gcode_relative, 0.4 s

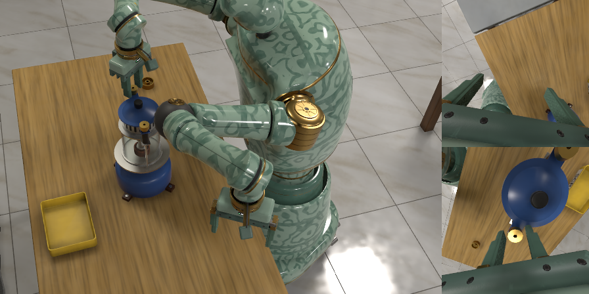R 488 -14 294, 0 0 -100, 75 66 -1, 36. L 344 473 276, 0 0 -100, 85 -53 0, 110. Base. Camera 636 1118 1361, -22 -62 -75, -96 28 5

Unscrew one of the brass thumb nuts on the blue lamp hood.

T1 G91 G1 X-0.6 Y-0.7 Z-0.4 A-0.3 B-0.2 C-46.7 S35.7
